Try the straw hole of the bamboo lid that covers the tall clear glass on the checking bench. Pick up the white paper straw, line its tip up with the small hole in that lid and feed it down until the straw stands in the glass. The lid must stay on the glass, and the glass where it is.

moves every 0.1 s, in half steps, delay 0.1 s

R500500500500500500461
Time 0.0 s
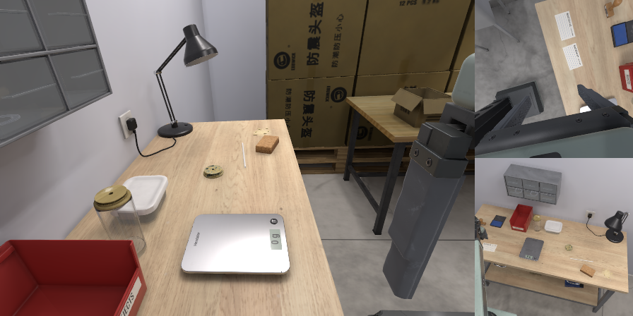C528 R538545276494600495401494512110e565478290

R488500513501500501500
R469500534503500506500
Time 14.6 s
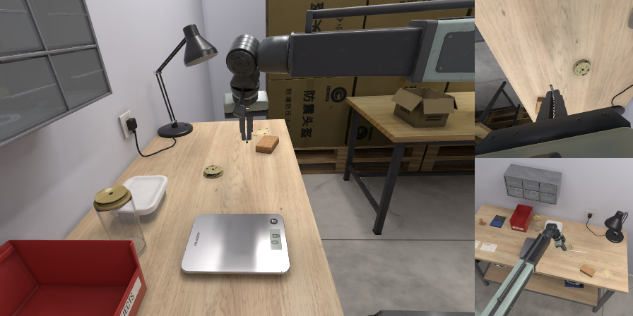C528 R500573423499589545400500497005e525512385

R500446500e500454500
R500446500e500454500
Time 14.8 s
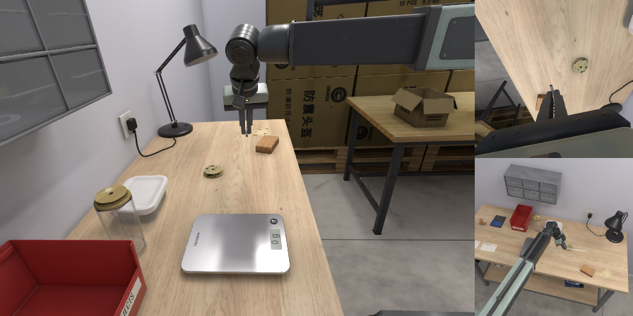C528 R500568422499590544400500497005e525507385

R500448500e501454501
R500454500e500454506
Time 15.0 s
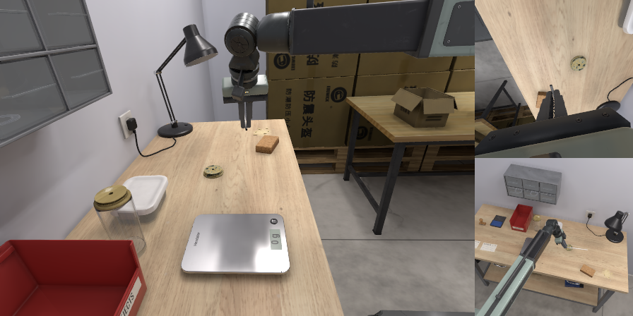C528 R500563422499590544400500497005e525502385

R501464501e502462507
R501478501e502478504
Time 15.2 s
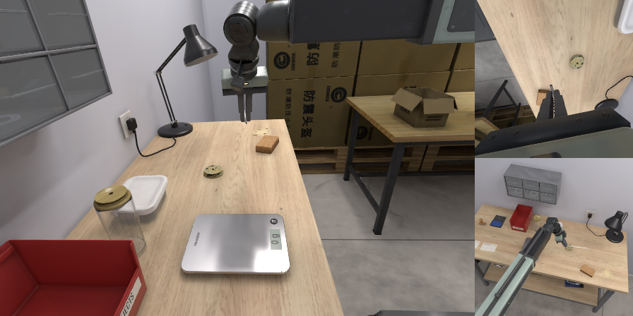C528 R500558422499590543400500497005e525497386

hold
hold
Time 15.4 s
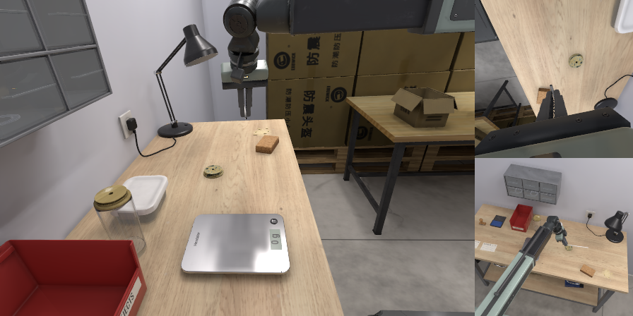C528 R500557423499590543400500497005e525496386

R492498500503486497500
R483494501505470491500
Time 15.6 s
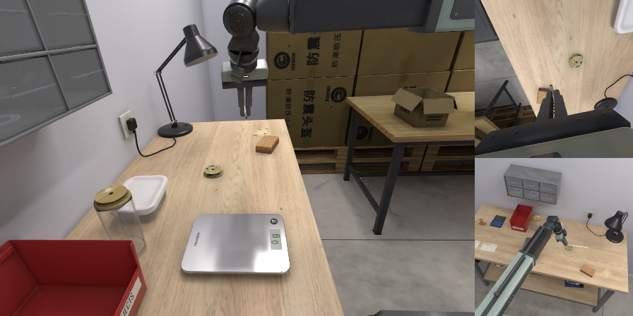C528 R500557423499590543400500496005e525496386

R472490501511450485500
R463486499515436481500
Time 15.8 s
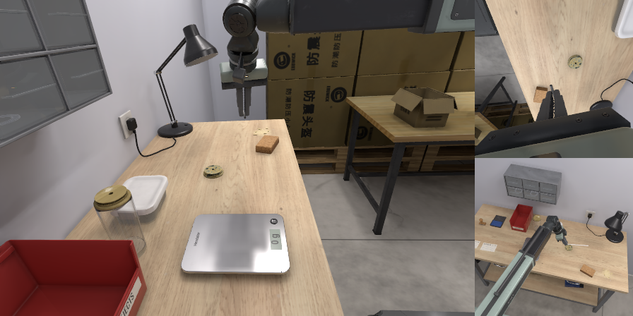C528 R498556423497589545402505483005e524496385

R462484497518430478500
R460484496519430477500
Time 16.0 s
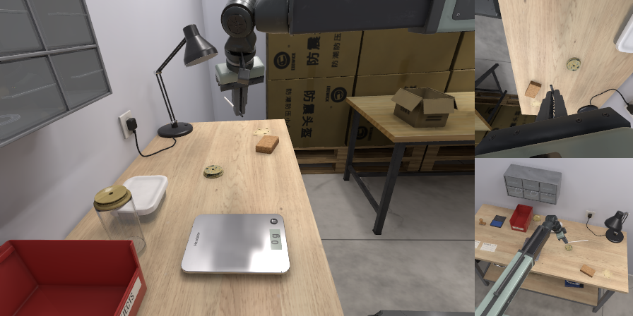C528 R494555422491587549409513460005e524496382

R460484496519432477500
R460482493520432475500
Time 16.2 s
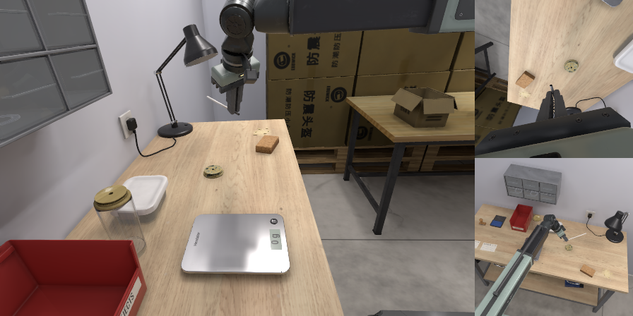C528 R490553422486585552423524440005e523496380

R461480489523434475500
R461480486524434474500
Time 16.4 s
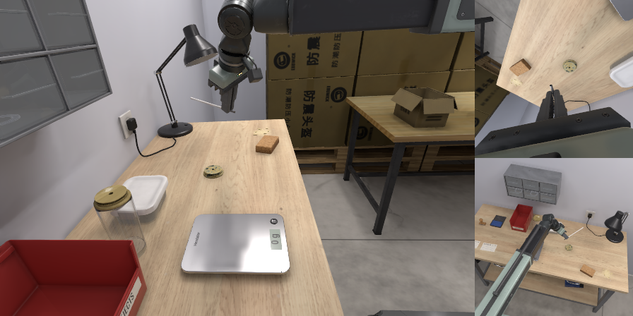C528 R486551421481582554442535426005e523496378

R461480486526434472500
R463478484529434472500
